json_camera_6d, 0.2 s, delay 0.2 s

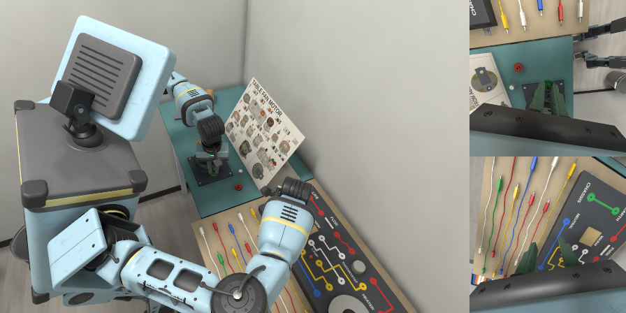R 147 231 846, -3 67 74, 48 -64 60, 42. L -79 50 1023, -2 67 74, -100 3 -5, 13. Base. Camera 1794, 3 -66 -75
{"right": {"position": [0.147, 0.231, 0.846], "rotation": [-0.875, -0.376, 0.306, 0.484, -0.638, 0.599], "gripper": 0.042}, "left": {"position": [-0.079, 0.050, 1.023], "rotation": [0.051, 0.740, -0.671, -0.999, 0.026, -0.048], "gripper": 0.013}, "base": [0.000, 0.000, 0.000]}

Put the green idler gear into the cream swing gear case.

{"right": {"position": [0.147, 0.231, 0.846], "rotation": [-0.875, -0.376, 0.306, 0.484, -0.638, 0.599], "gripper": 0.042}, "left": {"position": [-0.087, -0.047, 1.021], "rotation": [0.100, 0.740, -0.665, -0.995, 0.061, -0.082], "gripper": 0.000}, "base": [0.000, 0.000, 0.000]}
